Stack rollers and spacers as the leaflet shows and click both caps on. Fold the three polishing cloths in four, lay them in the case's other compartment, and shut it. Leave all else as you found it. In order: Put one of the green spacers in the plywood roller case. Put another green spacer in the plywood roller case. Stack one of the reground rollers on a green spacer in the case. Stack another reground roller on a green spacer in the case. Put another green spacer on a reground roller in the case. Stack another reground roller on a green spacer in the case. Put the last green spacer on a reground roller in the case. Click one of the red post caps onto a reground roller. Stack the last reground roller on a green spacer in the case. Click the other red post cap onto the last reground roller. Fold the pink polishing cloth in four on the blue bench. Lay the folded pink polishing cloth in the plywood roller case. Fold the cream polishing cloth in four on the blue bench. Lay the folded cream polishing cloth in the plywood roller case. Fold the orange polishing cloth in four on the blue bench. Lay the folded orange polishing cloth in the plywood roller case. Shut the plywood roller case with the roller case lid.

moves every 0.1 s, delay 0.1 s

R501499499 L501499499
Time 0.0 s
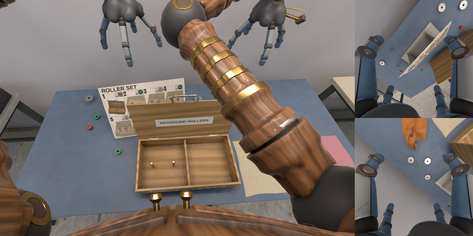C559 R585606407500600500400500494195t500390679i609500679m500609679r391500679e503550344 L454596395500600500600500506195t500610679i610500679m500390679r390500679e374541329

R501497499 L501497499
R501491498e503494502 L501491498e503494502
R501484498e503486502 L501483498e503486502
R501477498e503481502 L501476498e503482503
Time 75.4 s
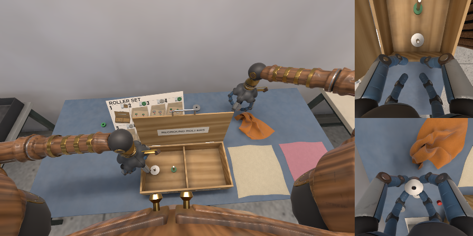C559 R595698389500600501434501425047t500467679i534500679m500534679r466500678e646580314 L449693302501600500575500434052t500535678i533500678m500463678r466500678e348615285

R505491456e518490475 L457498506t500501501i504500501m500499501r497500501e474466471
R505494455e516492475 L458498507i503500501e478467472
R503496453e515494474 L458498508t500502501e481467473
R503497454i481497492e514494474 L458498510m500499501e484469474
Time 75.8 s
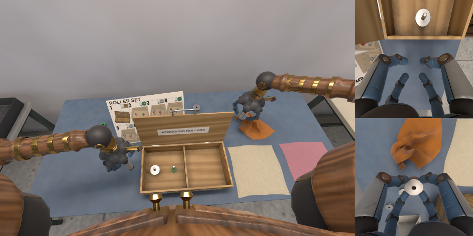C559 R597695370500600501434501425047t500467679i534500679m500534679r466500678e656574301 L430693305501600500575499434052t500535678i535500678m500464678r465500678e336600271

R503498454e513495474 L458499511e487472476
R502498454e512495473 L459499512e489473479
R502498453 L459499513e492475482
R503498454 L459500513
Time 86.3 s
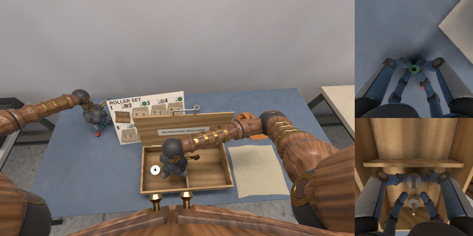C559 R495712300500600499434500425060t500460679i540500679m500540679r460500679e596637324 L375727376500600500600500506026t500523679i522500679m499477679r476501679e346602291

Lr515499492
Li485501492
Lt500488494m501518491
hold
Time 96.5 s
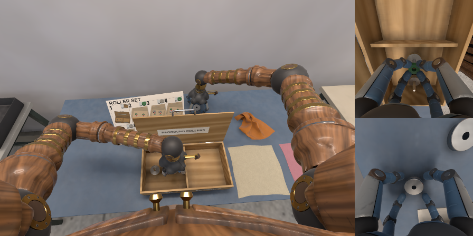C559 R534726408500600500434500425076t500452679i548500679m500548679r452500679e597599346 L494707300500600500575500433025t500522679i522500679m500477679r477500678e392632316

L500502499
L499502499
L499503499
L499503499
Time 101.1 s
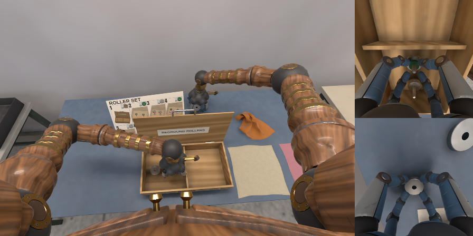C559 R534725408500600500434500425047t500467679i535500678m501534679r467501679e597599346 L494712300500600500575500433038t500529679i528500679m500471679r472500679e392634314

R501482499 L498470499e498492506
R502477499 L493467500e494489505
R502475499 L485468500e486486503
R503475499i483501493m498482492r517498492 L473477502e473483497
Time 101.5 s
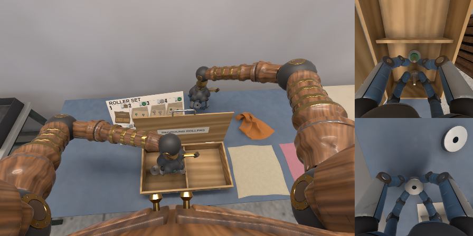C559 R535718408500600500434500425047t500467679i535500678m501534679r467501679e600594346 L492699300500600501575500433038t500529679i528500679m500471679r472500679e390631316

R505476499e506486501 L463487503499499501500t500503500i503500500m500497500r497500500e462479490
R509477500e507486500 L455494504t500506500i507500500m500494500r494500500e455475484
R511478499e509488499 L452497504500500500500r494500500e451472478
R514480499e511490497 L451498503e451470475
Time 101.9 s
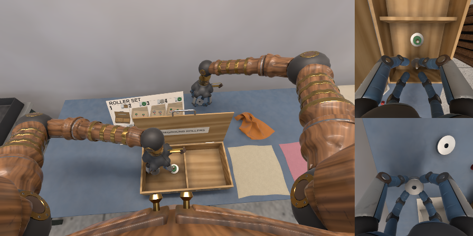C559 R538708408500600500434500425047t500467679i535500678m500534679r467500679e605587346 L475694302500600500575500434045t500533679i532500679m500468679r468500679e375622312

R516481499e511491496 L451498502e454468472
R518483498e512491496 L451499502e457466469
R519484497e512491495 L451499501e461465467
R520487496e512493494 L451499500e463464465
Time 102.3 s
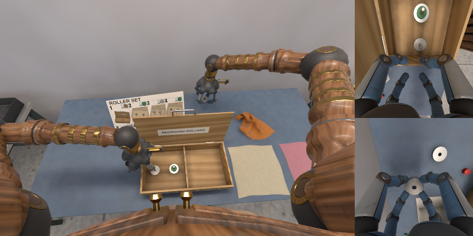C559 R545700408500600500434500425047t500467679i535500678m500534679r467500679e612581344 L453693304500600500575500434049t500535679i535500679m500466679r465500679e353608299

R520488496e512494494 L452499501e467465463
R521490495e513495493 L452500502e472464464
R521492493e513496492 L452500504e476464466
R522495492e513497492 L453500507e480465468
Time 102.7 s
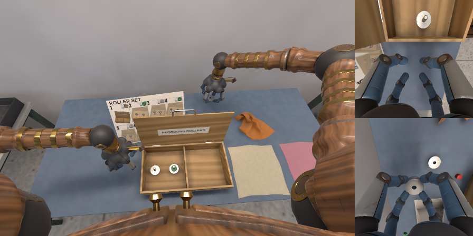C559 R555696406500600500434500425047t500467679i535500678m500534679r467500679e619578340 L432693305500600500575500434049t500535679i535500679m500466679r465500679e338592282

R523497491e513498491 L454499509e484466471
R523497491e513498490 L454499512e488468476
R523498490e514498490 L454499515e492471479
R523498490e513498490 L455499516
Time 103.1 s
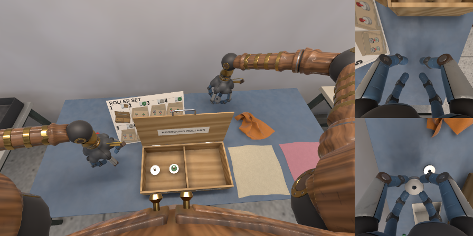C559 R564695403500600500434500425047t500467679i535500678m500534679r467500679e627576335 L411693311500600500575500434049t500535679i535500679m500466679r465500679e330576268

R523498490e513497490 L455499516
R523498490 L455499517
R523498490 L455499517
R524497491 L455499517
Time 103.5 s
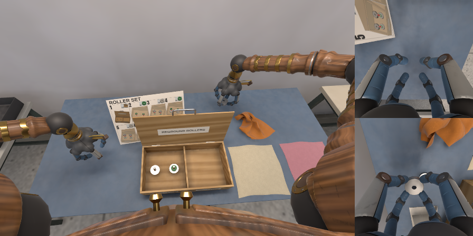C559 R575694398500600500434500425047t500467679i535500678m500534679r467500679e634573329 L391692319500600500575500434049t500535679i535500679m500466679r465500679e327564261

R523498490 L456500517
R521498489 L459500520
R521498488e509496491 L463500523
R519498487 L469500527e502502512
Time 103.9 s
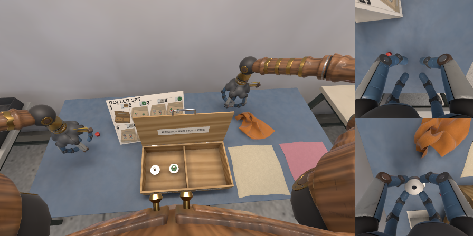C559 R584694394500600500434500425047t500467679i535500678m500534679r467500679e640572323 L372693328501600500575499434049t500535679i535500679m500465679r465500679e327558259

R517498486 L474501531e503508517
R517498485 L481502537
R515498484 L488502541
R514499483 L492502544
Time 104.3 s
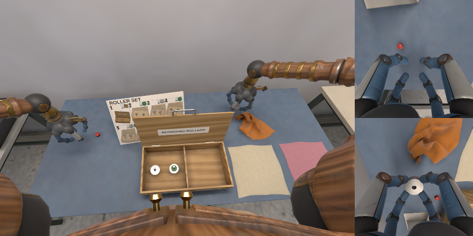C559 R592694388500600500434500425047t500467679i535500678m500534679r467500679e646570317 L362694343501600499575499434049t500535679i535500679m500465679r465500679e328560265

R512499482 L494502546
R510498480 L496503547
R508498478e508494489 L496503547
R507498478 L496502547
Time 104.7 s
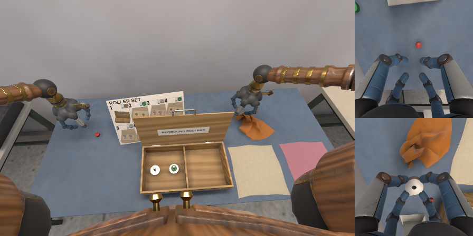C559 R596694380500600500434500425047t500467679i535500678m500534679r467500679e651569310 L359696364501600499575499434049t500535679i535500679m500465679r465500679e333565280

R506498477 L495503547
R504498475499500500500 L496502547
R503499475 L496503546
R502499475 L496503547
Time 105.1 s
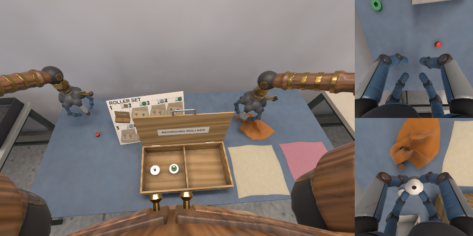C559 R599694370500600500434500425047t500467679i535500678m500534679r467500679e655567303 L357697386501600499575499434049t500535679i535500679m500465679r465500679e340572295

R503499475 L497503545
R503498474 L503503540
R503498474 L509503535
R503498474e505495489 L518503528
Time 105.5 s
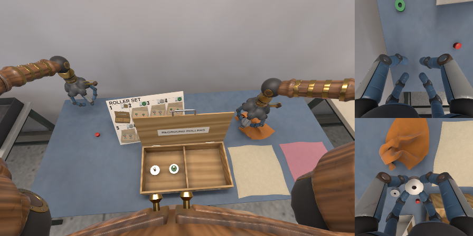C559 R600694359500600500434500425047t500467679i535500678m500534679r467500679e659565296 L357699405501600499575498434049t500535679i535500679m500465679r465500679e352580310

R502499475e505493491 L526504521
R502499475 L534505513
R502498475 L540505508
R503498474 L545504504
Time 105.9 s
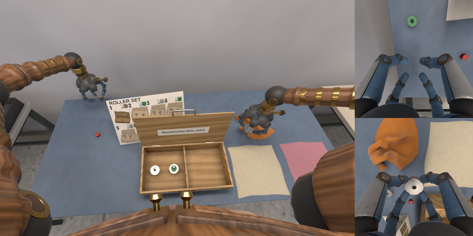C559 R601694348500600500434500425047t500467679i535500678m500534679r467500679e661563290 L370701414500600499575499434049t500535679i535500679m500465679r465500679e362584320

R503499474 L547505502
R502499475 L545509502
R502498476 L541513502
R502498479 L530519502
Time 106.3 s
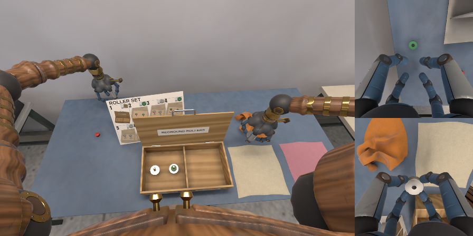C559 R602694337500600500434500425047t500467679i535500678m500534679r467500679e664562282 L390705416500600500575500434049t500535679i535500679m500465679r465500679e367584325

R501498482i483500492m498482492r517500492 L519523501
R500498486 L510521500
R499498490 L506515500
R500498494 L503508499
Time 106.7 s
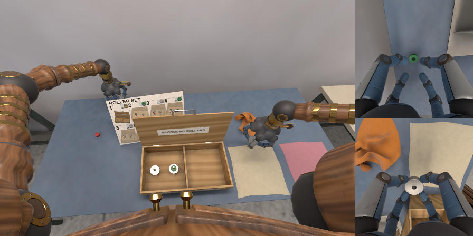C559 R602694330500600500434500425047t500467679i535500678m500534679r467501679e666561276 L398714417500600499575500434049t500535679i535500679m500465679r465500679e374590329

hold
hold
R499499499
hold
hold
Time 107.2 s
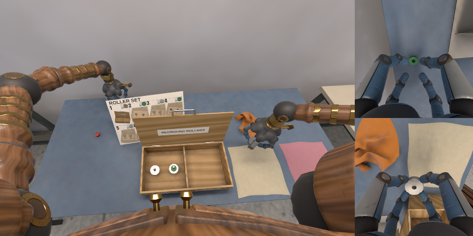C559 R603694330500600500434500425047t500467679i535500678m500534679r467501679e666561275 L399716417500600500575500434049t500535679i535500679m500465679r465500679e375592329

hold
L500503499
L501507500
L501510500
L500512499
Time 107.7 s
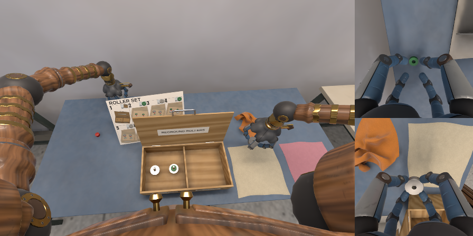C559 R603694330500600499434500425047t500467679i535500678m500534679r467501679e666561275 L399717417500600500575500434049t500535679i535500679m500465679r465500679e377593330

L500512499
L500511499
L499510498
L499508498
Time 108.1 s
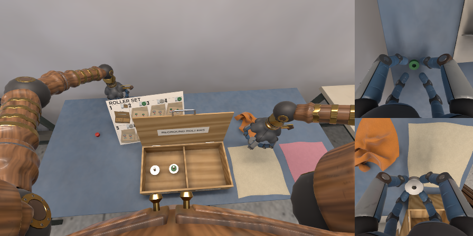C559 R602694330500600499434500425047t500467679i535500678m500534679r467501679e666561275 L399723417500600500575500434049t500535679i535500679m500465679r465500679e380597330

L499506499
L499504499
L500503499
hold
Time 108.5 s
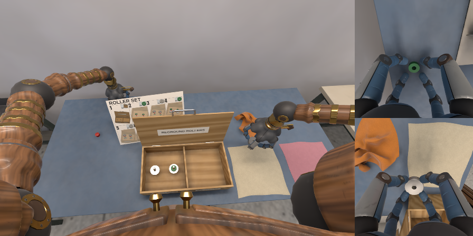C559 R602694330500600499434500425047t500467679i535500678m500534679r467501679e666561275 L399726417500600500575500434049t500535679i535500679m500465679r465500679e381600330

L500501498
Lt500497500i497500500m500504500r503500500
Lt500495500i495500500m500506500r505500500
Lt500495500i495500500
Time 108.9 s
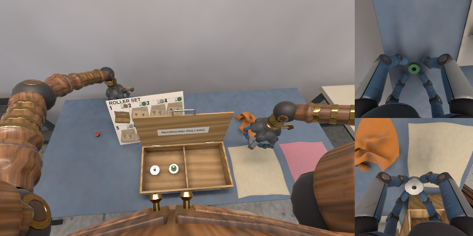C559 R602694330500600499434500425047t500467679i535500678m500534679r467501679e666561275 L399727417500600500575500434048t500534679i535500679m500466679r466500679e381600330

L499500499t500495500i494500500m500506500r505500500
Lt500495500i494500500m500506500r505500500
Lt500495500i495500500m500506500r505500500
Lt500495500i494500500m500506500r505500500
